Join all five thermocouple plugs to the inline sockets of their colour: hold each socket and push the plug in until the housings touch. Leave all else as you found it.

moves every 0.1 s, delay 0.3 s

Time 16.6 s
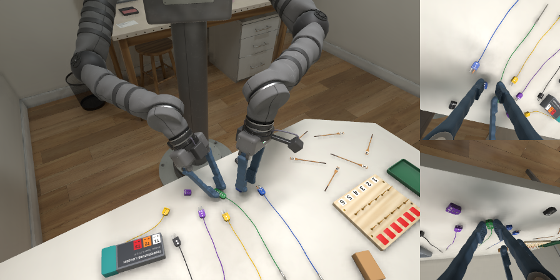C546 R505649341550579464559500581023e408596417 L523640341491597477437476426026e572573427

R498493500 L500500500500500499500
R495484500499500499500 L500501500501500498500
R493477512496498495500 L499505501504501493500
R492476530493496489500 L499510503508502488500
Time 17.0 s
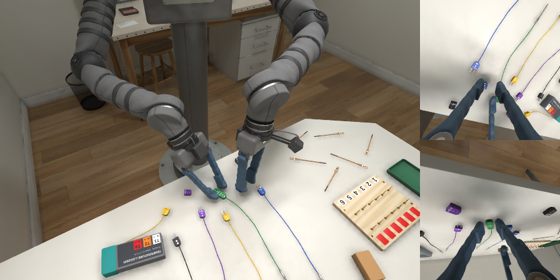C546 R505649341550579464559500581026e408596417 L523640341491597477437476426026e572573427

R502484546491496486500 L499511504510503486500
R516494552491496486500 L500509503509503487500
R525503546493497489500 L501506502506502491500
R524507533496498493500 L500504501503501494500
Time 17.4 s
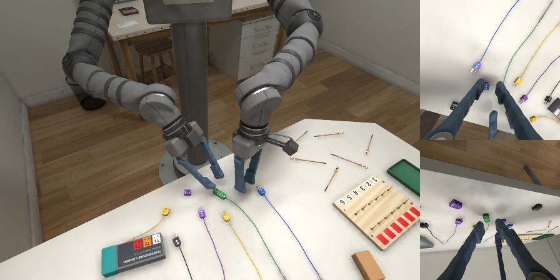C546 R503641347557573461557500582026e400597420 L522643342499599483434487426026e567572425

R516506519
R509503509 L500501500
R503501503500499499500
hold
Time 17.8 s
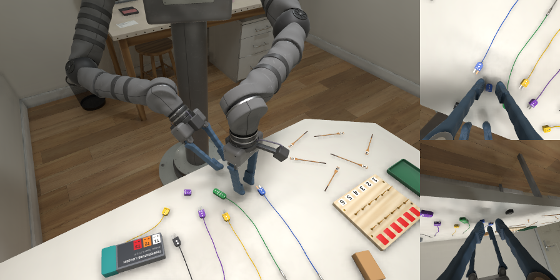C546 R510642361566562458554500584026e395606430 L522645342509599490432499427026e556570422

L500500500
hold
hold
hold
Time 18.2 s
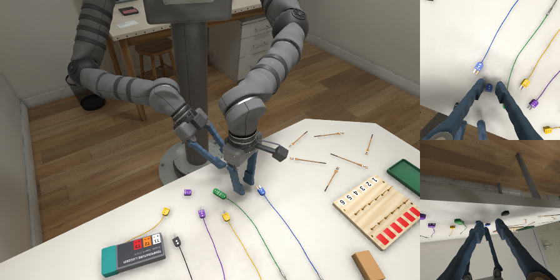C546 R511643363567562458553500585026e395607431 L522645342510599490432500427026e556570422

hold
L500506500
L500511500
L500514500
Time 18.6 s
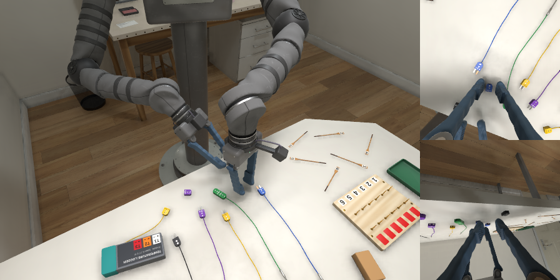C546 R511643363567562458553500585026e395607431 L522645342510599490432500427026e556570422

L500513500
L500510500
L501508500
hold
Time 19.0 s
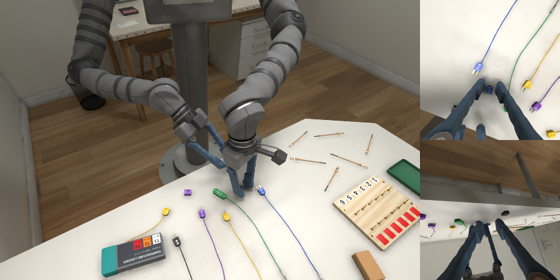C546 R511643363567562458553500585026e395607431 L522648342510599490432500427026e555571422

L500503500
hold
L500503500500500500490
L500503500500500500490
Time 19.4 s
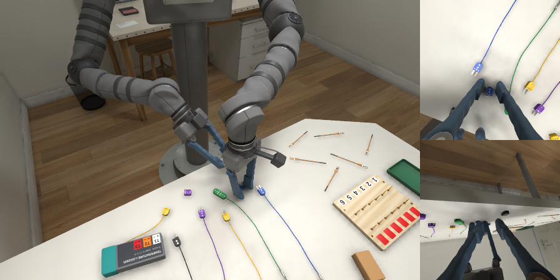C546 R511642363567562458553500585026e395607431 L522650342510599490432500427026e554572422

L500503500500500500490
hold
hold
L500503500500500500482
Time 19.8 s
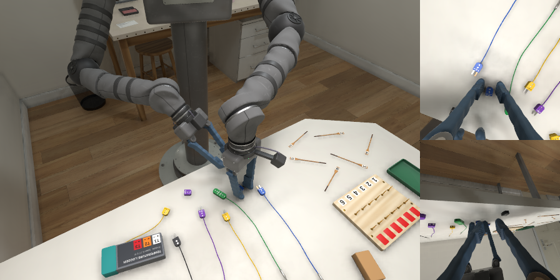C546 R511642363567562458553500585026e395607431 L522650342510599490432500427026e553572422

hold
hold
hold
hold
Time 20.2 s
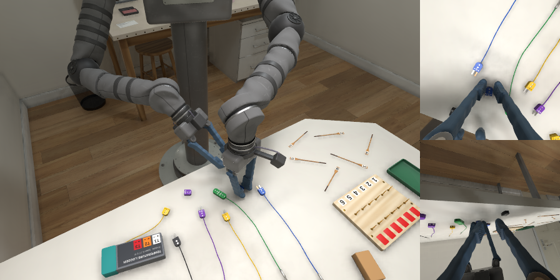C546 R511642363567562458553500585026e395607431 L522650342510599491432500427016e553572422

hold
hold
hold
hold
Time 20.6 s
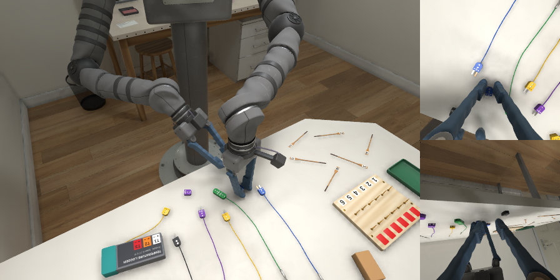C546 R511643363567562458553500585026e395607431 L522650342510599491431500427015e553572422

hold
hold
L500501500500501500500
R500498500 L500495500500503500500
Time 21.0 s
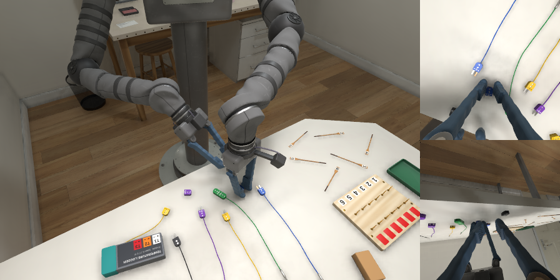C546 R511642363567562458553500585026e395607431 L522650342510599491431500427015e553572422

R499497501 L500488501501507500500
R497496501 L499483503503517500500e509491498
R497497501 L498485505504528499500e509491499
R497498500 L497490507505536499500
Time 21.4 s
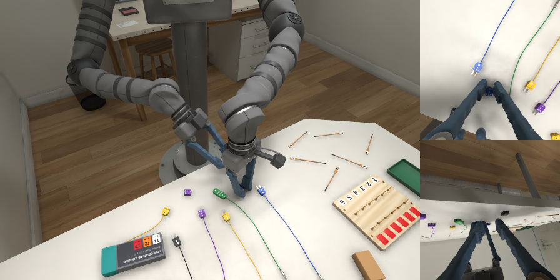C546 R511642363567562458553500585026e395607431 L522650343510599490430500429015e554572422

R497498500 L497493507506539500500
R497498500 L498494507506540500500
R497499501 L498496507505541501500
R497499501 L497497508504541501500
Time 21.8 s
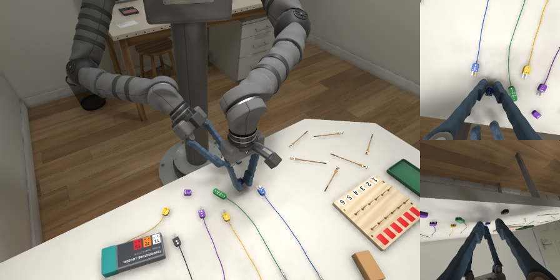C546 R510641363567562458553500585026e394607431 L522645344508599492410503457015e557570422

L497498508504541501500
R498499501 L497498508504541501500
R498500501 L498499508504541502500
R497500501 L497500508503541502500
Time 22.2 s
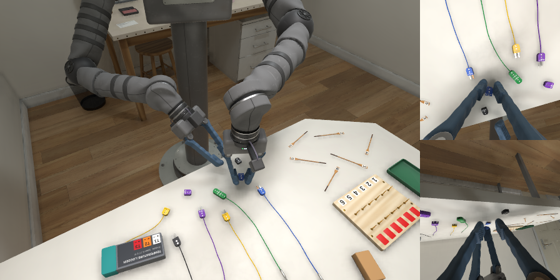C546 R509641363567562458553500585026e393607431 L521643347504600495400504506015e559570422

L497500507502541502500
R498500500 L497500507502542502500
R498500500 L497500507502542503500
R497500501 L497501507501541504500
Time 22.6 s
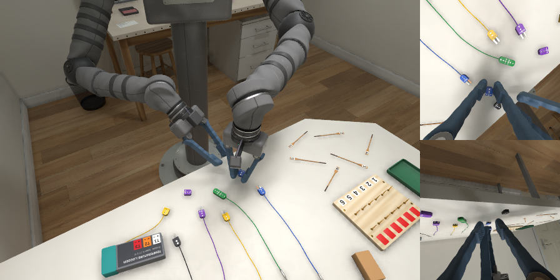C546 R508641364567562458553500585026e392607432 L520643350500600498416501554015e561572423

R497500501 L497502508501541504500
R497501501 L497502508500541504500
L497502507500541504500
R497501500 L498503507499541504500
